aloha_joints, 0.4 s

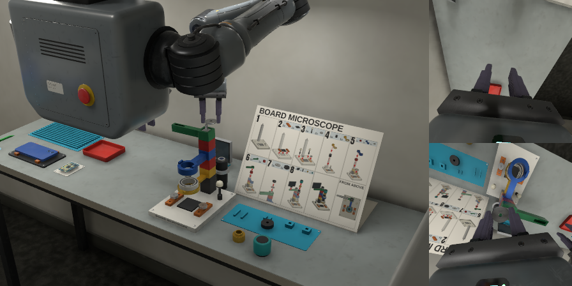R joints 104 10 -111 102 -69 11 151, 422 -17 278, -3 -1 -100, -50 87 1, 36. L joints 96 45 -122 103 -61 -2 -124, 454 275 178, 0 0 -100, -100 0 0, 38. Torso joints 513. Base. Camera -789 -844 914, 74 50 -44, 55 -83 -2
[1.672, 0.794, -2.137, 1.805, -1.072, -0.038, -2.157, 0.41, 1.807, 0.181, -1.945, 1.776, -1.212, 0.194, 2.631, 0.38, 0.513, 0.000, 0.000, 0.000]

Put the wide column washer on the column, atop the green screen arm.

[1.667, 0.794, -2.140, 1.802, -1.067, -0.044, -2.160, 0.41, 1.778, 0.118, -1.954, 1.718, -1.192, 0.151, 2.633, 0.28, 0.516, 0.000, 0.000, 0.000]
